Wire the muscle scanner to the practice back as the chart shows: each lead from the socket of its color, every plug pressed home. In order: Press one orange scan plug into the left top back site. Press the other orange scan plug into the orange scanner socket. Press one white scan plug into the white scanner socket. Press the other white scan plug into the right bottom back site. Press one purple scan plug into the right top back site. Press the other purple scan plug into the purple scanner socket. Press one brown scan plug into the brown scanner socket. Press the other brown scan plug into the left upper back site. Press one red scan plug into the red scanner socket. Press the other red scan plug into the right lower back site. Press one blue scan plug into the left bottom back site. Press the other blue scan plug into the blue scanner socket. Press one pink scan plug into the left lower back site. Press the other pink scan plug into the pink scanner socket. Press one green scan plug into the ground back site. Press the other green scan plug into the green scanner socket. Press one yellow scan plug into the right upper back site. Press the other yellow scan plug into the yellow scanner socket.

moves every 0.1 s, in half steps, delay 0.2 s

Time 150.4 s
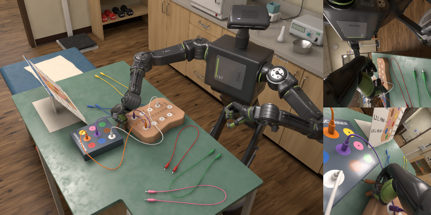C539 R447766550507599509421500562000t518538606i519551607m506544568r490541560l479540554e476710606 L569728510427568503495500400012t518472606i518434607m507456574r490459566l479461560e668721491

R501492503i501494497r500501497e501494498
Rt501507497m500501498l500501499e501498498
hold
hold
R501496503
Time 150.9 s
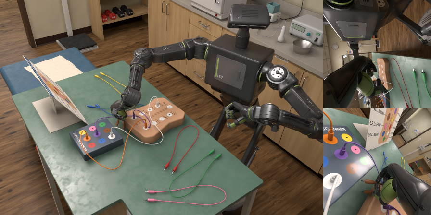C539 R447761551507599509421500562000t517537606i519552608m506544564r490542556l478541552e475705606 L569728510427568503495500400012t518472606i518434607m507456574r490459566l479461560e668721491

hold
R499484502500498500500
R498462499503492499500e502468496 Le500502500
R495446496506480496500e503446493
R491442491512464492500e507442494
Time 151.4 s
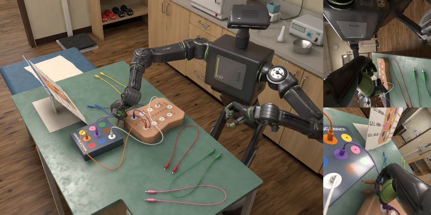C539 R447760551507599509421500561000t517537606i519552608m506545563r490542556l478542551e475704606 L569728510427568503495500400012t518472606i518434607m507456574r490459566l479461560e668721491

R489446491516454490500e507454494
R489452491517450492500
R489456491518450495500t501508496i502492495r500501500
R489460491520450496500t501509495i502491494
R488462488519450498500t501511494i502490493
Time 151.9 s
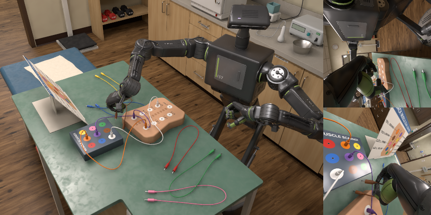C539 R444746549508597523405500531000t517537606i519552608m506545563r490542556l478542551e476691606 L570728510427568503495500400012t518472606i518434607m507456574r490459566l479461560e668721491

R486464487520450500500t501512494i502489493
R483470484519450502500t502513493i503488492
R479480479518450504500t502513492i502487491
R476492476517450506500
R474502475516450507500t501512493
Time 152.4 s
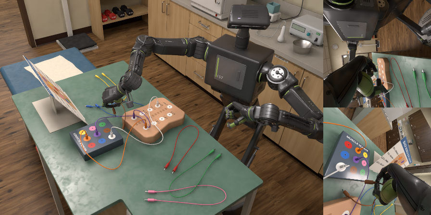C539 R440736545494591542401500484000t518538606i520552608m506545563r490543556l478542551e477686606 L569728510427568503495500400012t518472606i518434607m507456574r490459566l479461560e668721491

R474514475516450509500t501512493i502489493
R475524478515450511500
R479534479514452513500
R483540484512456512500
R490542489507466510500t501513493
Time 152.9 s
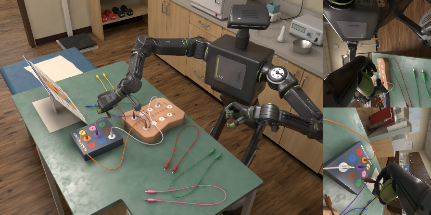C539 R431737538465581547420500440000t519540605i520549606m506545563r490543556l478542551e477688606 L569728510427568503495500400012t518472606i518434607m507456574r490459566l479461560e668721491

R493542497504482506500e497516503
R497532501501492503500t501511494i502490494e499510497
R502514501t500507496i501493496m500501499r499500499l500500499
Rt500506497i501495497
hold
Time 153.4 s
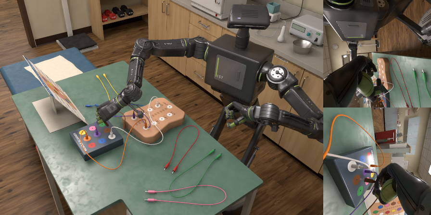C539 R427748534448574542438500422000t519540606i520549607m506545563r490543556l478542551e475692608 L569728510427568503495500400012t518472606i518434607m507456574r490459566l479461560e668721491

hold
hold
hold
Rm500500501
hold
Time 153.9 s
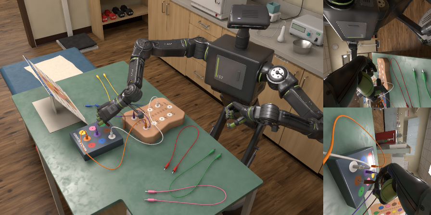C539 R428749534448574541438500421000t518540606i521550607m506546562r489543555l478542550e475693608 L569728510427568503495500400012t518472606i518434607m507456574r490459566l479461560e668721491

hold
hold
hold
hold
hold
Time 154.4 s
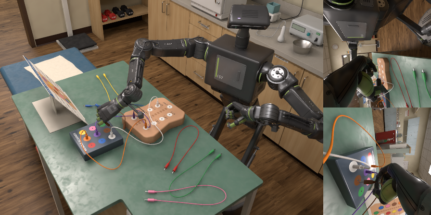C539 R428749534448574541438500422000t518540606i521550607m506546563r489543555l478542550e475693608 L569728510427568503495500400012t518472606i518434607m507456574r490459566l479461560e668721491

hold
hold
hold
hold
hold
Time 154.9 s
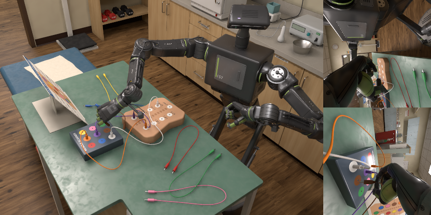C539 R428749534448574541438500421000t518540606i521550607m506546563r489543555l478542550e475693608 L569728510427568503495500400012t518472606i518434607m507456574r490459566l479461560e668721491

hold
hold
hold
hold
hold
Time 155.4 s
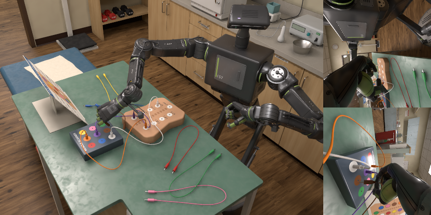C539 R428749534448574541438500421000t518540606i521550607m506546563r489543555l478542550e475693608 L569728510427568503495500400012t518472606i518434607m507456574r490459566l479461560e668721491

hold
hold
hold
hold
hold
